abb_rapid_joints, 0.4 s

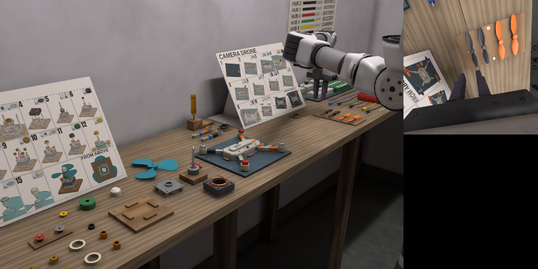R joints 11 97 96 69 82 87 15, 680 -452 84, 0 1 -100, -100 8 0, 24. Torso joints 605. Base. Camera -33 947 504, 65 -67 -36, -71 -70 0
MoveAbsJ [11.5,96.8,96.4,69.3,81.6,86.9,14.6], vmax, fine, tool0;
g_MoveTo 23.6;
Set_torso [605.2];
Set_base [0.0,0.0,0.0];

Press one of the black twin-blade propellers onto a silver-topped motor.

MoveAbsJ [18.6,93.9,98.2,62.1,83.0,84.6,9.2], vmax, fine, tool0;
Set_base [0.0,0.1,0.0];
